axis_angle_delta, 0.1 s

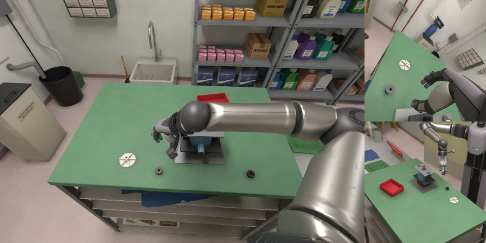R 446 -104 151, 0 0 -100, 87 49 0, 38, tips 13 14 104, 20 65 105, 5 65 105, -8 34 56. Base. Head -22 48. Camera 124 -31 615, 62 -25 -74, -38 -93 0

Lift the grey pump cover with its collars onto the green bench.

position: 0.9 -4.8 4.1; rotation: 0.02 0.01 -1.00 3.0; gripper: 3.8; thumb: 0.0 0.0 0.0; middle: 0.0 0.0 0.0; ring: 0.0 0.0 0.0
base: 0.0 0.0 0.0
